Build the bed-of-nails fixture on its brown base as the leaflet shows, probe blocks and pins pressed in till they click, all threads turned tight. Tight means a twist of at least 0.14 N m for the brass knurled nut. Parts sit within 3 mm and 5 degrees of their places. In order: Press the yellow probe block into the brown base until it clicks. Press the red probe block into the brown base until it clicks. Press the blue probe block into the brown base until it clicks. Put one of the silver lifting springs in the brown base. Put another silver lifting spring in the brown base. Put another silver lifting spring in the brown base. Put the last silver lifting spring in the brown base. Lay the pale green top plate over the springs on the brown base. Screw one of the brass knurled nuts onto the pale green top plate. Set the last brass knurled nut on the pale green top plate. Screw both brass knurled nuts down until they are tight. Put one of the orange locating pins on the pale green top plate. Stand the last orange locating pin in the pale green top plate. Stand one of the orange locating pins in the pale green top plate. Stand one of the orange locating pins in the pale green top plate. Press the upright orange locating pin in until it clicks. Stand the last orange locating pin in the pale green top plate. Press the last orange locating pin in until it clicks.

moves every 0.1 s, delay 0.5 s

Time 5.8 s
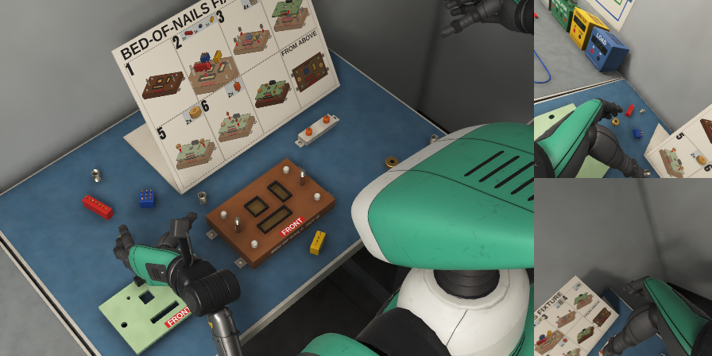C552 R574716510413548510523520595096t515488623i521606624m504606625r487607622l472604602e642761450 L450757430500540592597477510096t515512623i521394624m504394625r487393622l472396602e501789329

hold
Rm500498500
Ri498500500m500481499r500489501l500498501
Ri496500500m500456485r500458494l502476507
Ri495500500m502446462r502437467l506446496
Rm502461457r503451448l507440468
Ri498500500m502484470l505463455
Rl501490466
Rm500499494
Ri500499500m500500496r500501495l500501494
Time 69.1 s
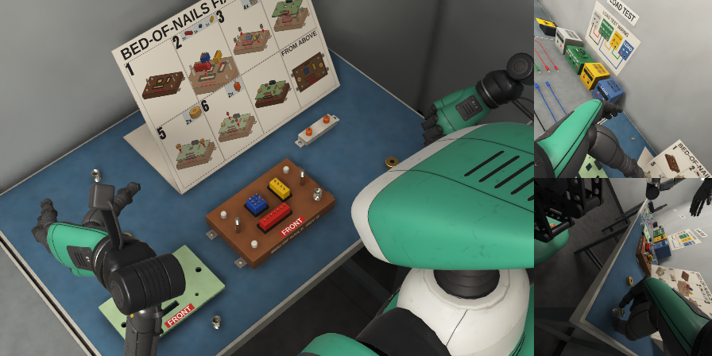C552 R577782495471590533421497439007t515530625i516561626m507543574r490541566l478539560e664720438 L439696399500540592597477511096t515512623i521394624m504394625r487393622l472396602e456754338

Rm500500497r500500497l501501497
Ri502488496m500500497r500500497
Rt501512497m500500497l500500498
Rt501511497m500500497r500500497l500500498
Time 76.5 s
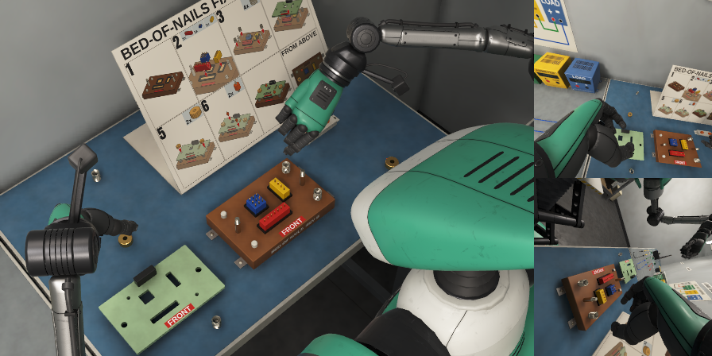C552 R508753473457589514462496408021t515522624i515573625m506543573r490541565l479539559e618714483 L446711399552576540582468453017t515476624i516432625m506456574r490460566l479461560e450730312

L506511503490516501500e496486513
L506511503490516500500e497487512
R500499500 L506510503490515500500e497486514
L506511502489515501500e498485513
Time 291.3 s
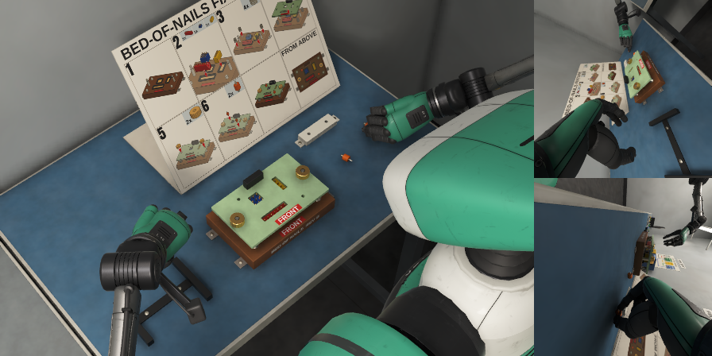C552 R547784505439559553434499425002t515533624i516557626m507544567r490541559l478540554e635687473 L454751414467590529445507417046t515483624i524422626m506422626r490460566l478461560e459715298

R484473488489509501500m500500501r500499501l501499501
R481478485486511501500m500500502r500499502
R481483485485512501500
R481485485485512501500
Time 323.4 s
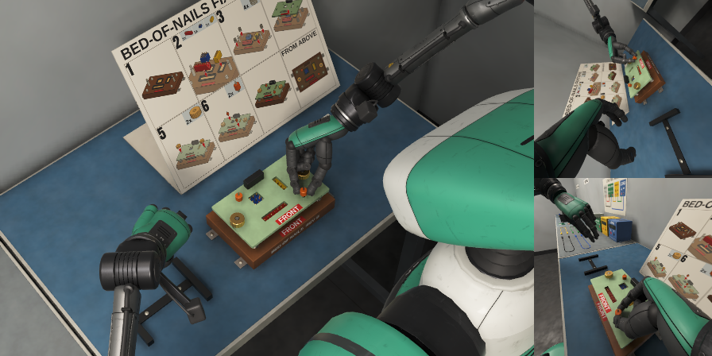C552 R512768457489582444401495513002t516533624i516556626m507546563r490543556l478542551e599671479 L454751414467590529445507417046t515483624i524422626m506422626r490460566l478461560e459715298

Rt500505499i501494498
Rt501500500i500499500
Rt500499500i500501500
Rt500499500i500502500
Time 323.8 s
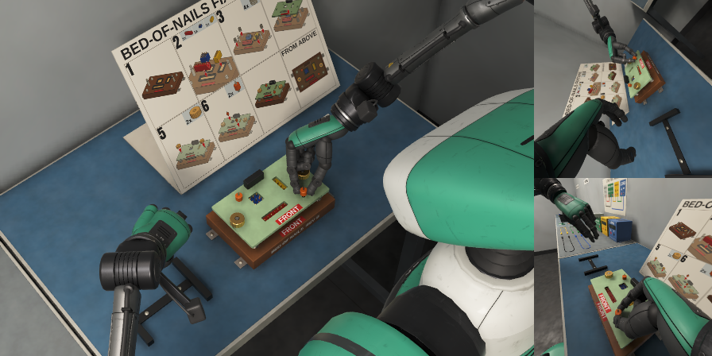C552 R512768457489582444401495513002t516533624i516556626m507546563r490543556l478542551e599671479 L454751414467590529445507417046t515483624i524422626m506422626r490460566l478461560e459715298

Rt500498500i500502500
Rt500498500i500503500
Rt500492500i499510499m500498503r500498503l500499503
Rt500495500i499509499m500499504r500499503
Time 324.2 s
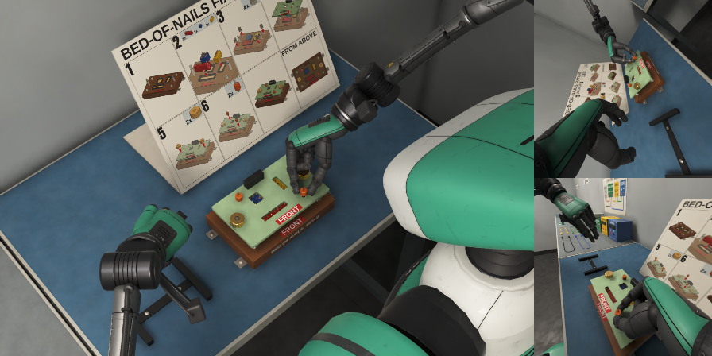C552 R512768457489582444401495513005t516532625i516557627m507546563r490543556l478542551e599671479 L454751414467590529445507417046t515483624i524422626m506422626r490460566l478461560e459715298

Rt499498500m500499507r500498506l501498506
Ri500501500m500500504r500500504l501499503
Rr500500504l500500503
Rt500501500i500499500m500500502r500500502l500500502
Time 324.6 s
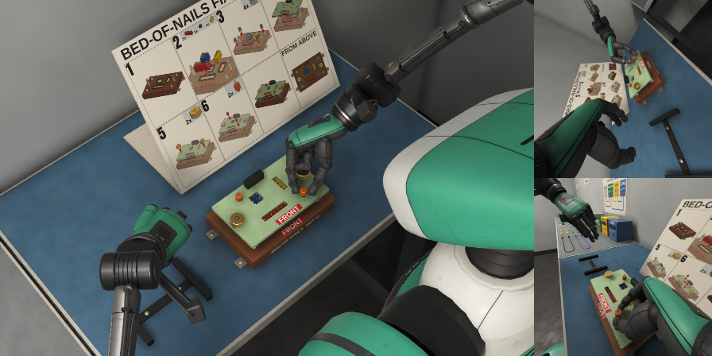C552 R512768457489582444401495513010t516528625i516561626m507545563r490542557l478542551e599671479 L454751414467590529445507417046t515483624i524422626m506422626r490460566l478461560e459715298

Rr500500502
Rm500500502r500500502l501500501
Rm499500502l501500501
R500498500m499500502r500499501
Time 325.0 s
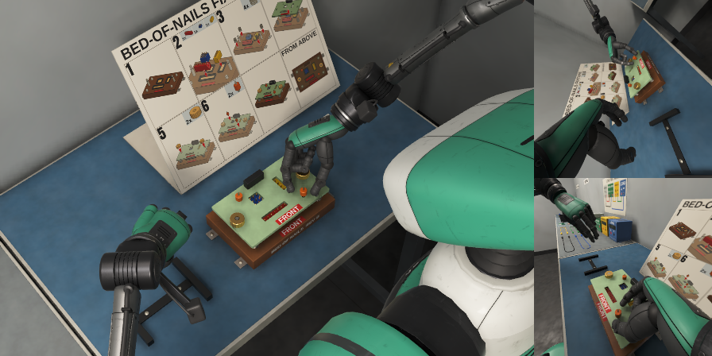C552 R512768457489582444401495513015t515526625i515567626m507544569r490541563l478540557e599671479 L454751414467590529445507417046t515483624i524422626m506422626r490460566l478461560e459715298

R501494499m500500502r500499501
R501491499502500499500m500500502l500499501
R501490498505499499500
R500491497508499499500
R500494497511499499500
R500497497513498499500
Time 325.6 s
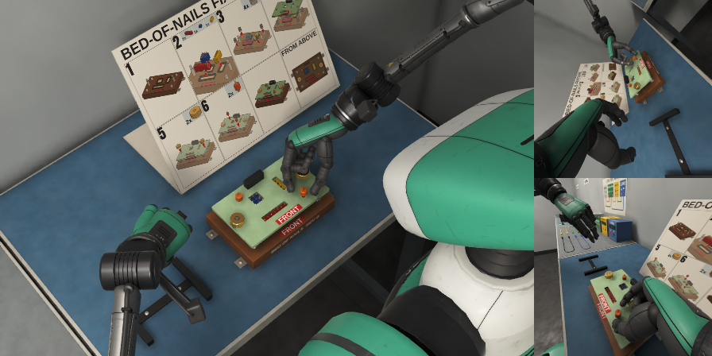C552 R512767457489582444401495513014t515527625i515567626m506543573r490540566l479540559e600670478 L454751414467590529445507417046t515483624i524422626m506422626r490460566l478461560e459715298

R500498497514498499500
R500499497514498498500
R499499497513498498500
R499499497513498499500
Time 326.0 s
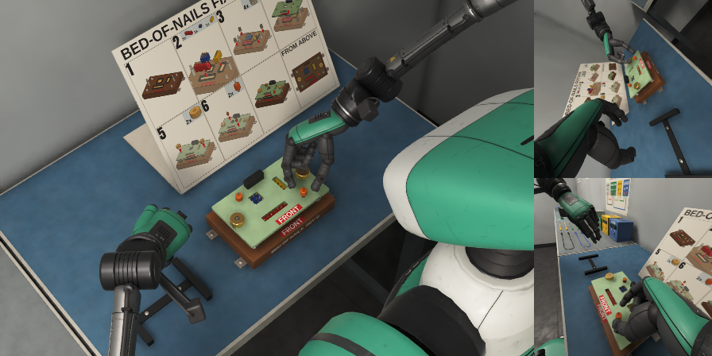C552 R512764457491588453401495511014t515527625i515567626m506543574r490540566l478539560e600664476 L454751414467590529445507417046t515483624i524422626m506422626r490460566l478461560e459715298

R500499497514498499500
R500499497514498499500
R500499497513498499500
R500500498511498499500
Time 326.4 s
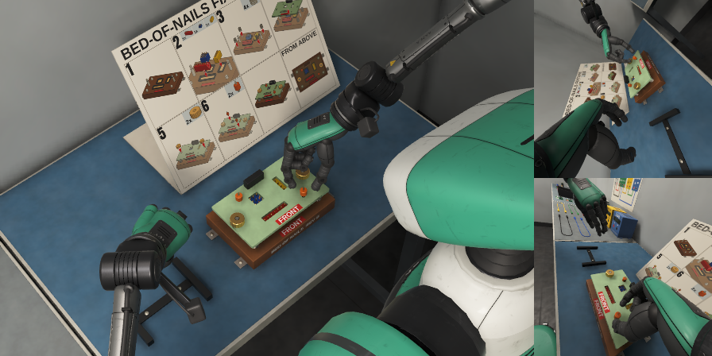C552 R512764456494596472400496507014t515527625i515567626m506543574r490540566l478539560e597659473 L454751414467590529445507417046t515483624i524422626m506422626r490460566l478461560e459715298

R500500498508499499500
R500500499505500499500
hold
hold
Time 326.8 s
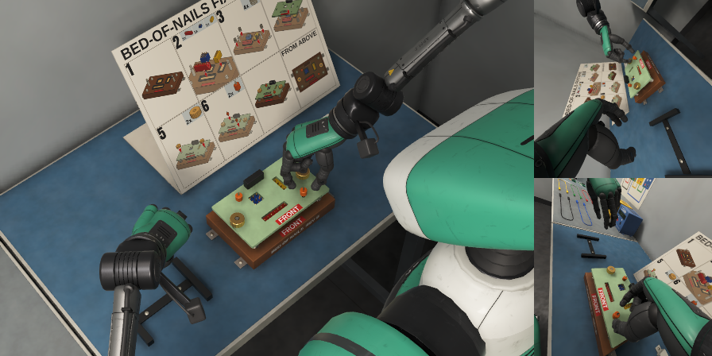C552 R512764456496600491400496504014t515527625i515567626m506543574r490540566l478539560e595655470 L454751414467590529445507417046t515483624i524422626m506422626r490460566l478461560e459715298

hold
Re503503502
hold
hold
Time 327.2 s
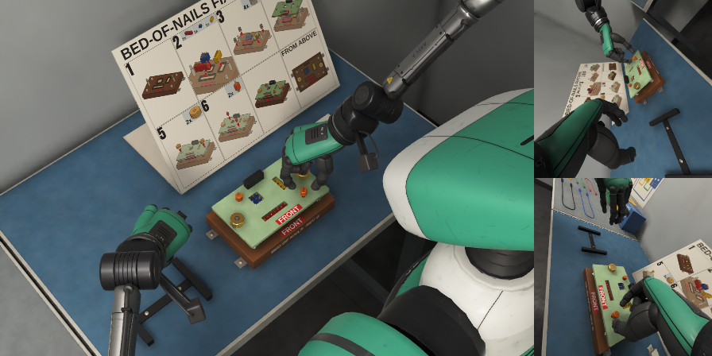C552 R512764456497600499400497503014t515527625i515567626m506543574r490540566l478539560e592653468 L454751414467590529445507417046t515483624i524422626m506422626r490460566l478461560e459715298

hold
hold
R499501500
R499502501e502505504
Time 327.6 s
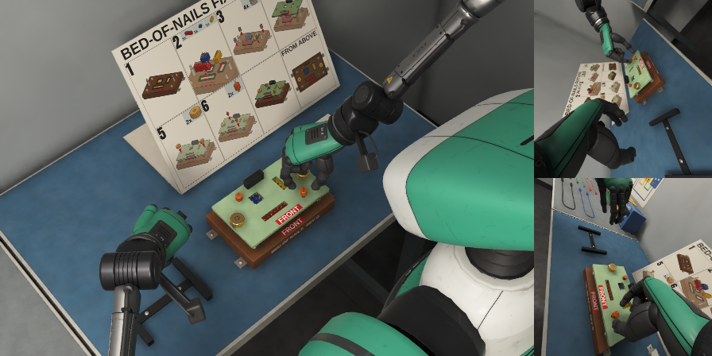C552 R512764456497600499400497503014t515527625i515567626m506543574r490540566l478539560e593654469 L454751414467590529445507417046t515483624i524422626m506422626r490460566l478461560e459715298

R500502501e503506505
R500502500e503505504
hold
hold
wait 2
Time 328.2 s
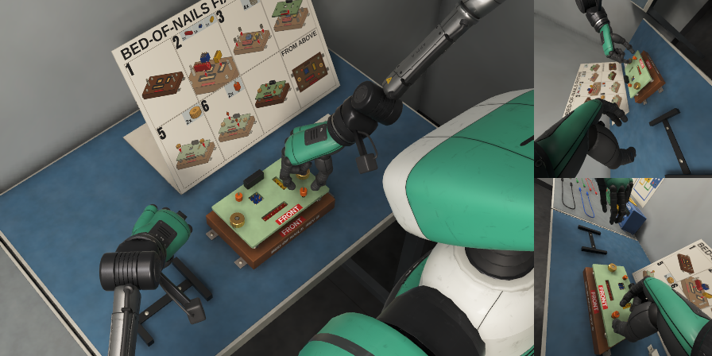C552 R512764456497600499400497503014t515527625i515567626m506543574r490540566l478539560e594655470 L454751413467590529445507417046t515483624i524422626m506422626r490460566l478461560e459715298

hold
Rt500506500i500495500
hold
Rt500505500i500494500
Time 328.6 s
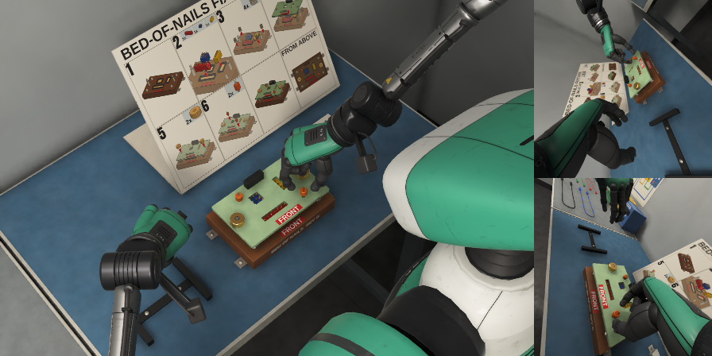C552 R512765456497600499400497503014t515527625i515567626m506543574r490540566l478539560e594656470 L454751414467590529445507417046t515483624i524422626m506422626r490460566l478461560e459715298

Rt500505500i501494500
Rt500505500i501494500
Rt500505500i501494500
Rt500505500i500494500
Rt500505500i501494500
Rt500506499i500497499
